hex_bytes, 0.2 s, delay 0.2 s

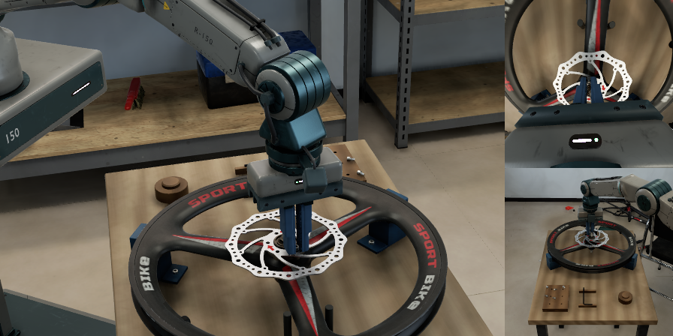R 28 636 901, 0 100 0, -95 0 -32, 7. Camera 745, -2 50 86, 100 5 0

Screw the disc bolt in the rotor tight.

7FF7FE8007F580436DCC8
